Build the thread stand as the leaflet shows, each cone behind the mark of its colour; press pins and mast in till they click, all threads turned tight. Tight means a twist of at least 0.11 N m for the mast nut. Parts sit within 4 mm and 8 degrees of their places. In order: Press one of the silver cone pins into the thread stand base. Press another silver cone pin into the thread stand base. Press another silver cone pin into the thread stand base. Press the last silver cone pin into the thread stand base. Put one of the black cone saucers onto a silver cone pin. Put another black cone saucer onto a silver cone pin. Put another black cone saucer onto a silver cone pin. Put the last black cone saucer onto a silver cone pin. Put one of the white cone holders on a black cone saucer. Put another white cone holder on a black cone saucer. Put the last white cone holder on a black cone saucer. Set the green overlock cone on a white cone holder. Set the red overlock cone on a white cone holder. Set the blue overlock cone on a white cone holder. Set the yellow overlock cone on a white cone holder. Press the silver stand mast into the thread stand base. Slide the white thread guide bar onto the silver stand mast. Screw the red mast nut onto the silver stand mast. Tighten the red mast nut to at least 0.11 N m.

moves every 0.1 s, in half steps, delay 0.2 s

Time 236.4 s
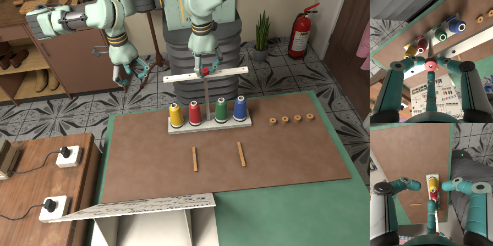C550 R430646423500600500553500585046t500469632i527516632m474516633e366599448 L494646426500600500599500512030t500523647i520488647m480488647e560562432

Lt500495500i500500499m501501499
Lt500496498i493504497m507504497
Lt500491495i487508493m514508492
Lt500488493i482511490m519511489
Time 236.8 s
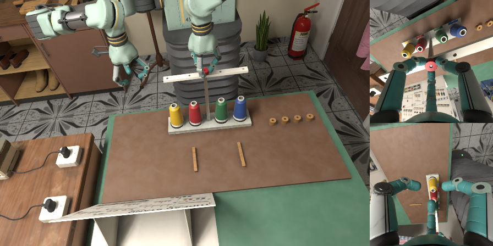C550 R430646423500600500553500585046t500469632i527516632m474516633e366599448 L494646426500600500598500519024t500518647i518490647m482490647e560562432

Lm518510490
Li483510491
hold
L503498503500508500500
L503498503500548500500
L503498503500596500500
L503496503500632500500
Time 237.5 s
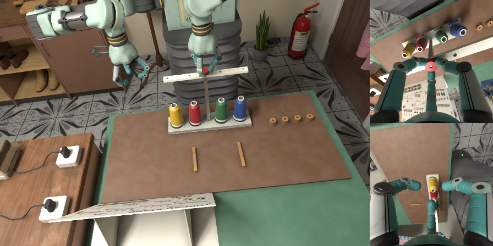C550 R430646423500600500553500585046t500469632i527516632m474516633e366599448 L494647426500600500598500518021t500518646i516490646m483491646e560562431

L503496503500646500500
L503498503500648500500
L503498503500648500500
L503496503500648500500
